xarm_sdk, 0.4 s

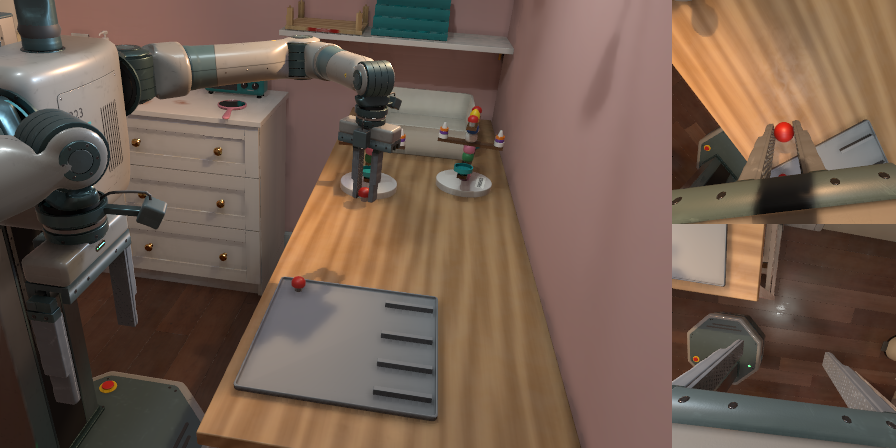R 343 -410 227, 0 0 -100, 0 -100 0, 128. L 597 262 164, 0 0 -100, 92 -39 1, 29. Base. Camera 685 -894 698, -11 88 -47, 99 16 5
right.set_servo_cartesian([343.0, -410.0, 226.8, -180.0, 0.1, 0.0])
right.set_gripper_position(850)
left.set_servo_cartesian([596.8, 261.9, 164.4, 179.7, 0.2, 67.3])
left.set_gripper_position(191)
base.move(0.0, 0.0, 0.0)

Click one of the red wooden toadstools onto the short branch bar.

right.set_servo_cartesian([342.8, -409.7, 226.6, -180.0, 0.1, 0.0])
left.set_servo_cartesian([590.4, 370.3, 204.4, 179.9, 0.0, 72.8])
left.set_gripper_position(91)
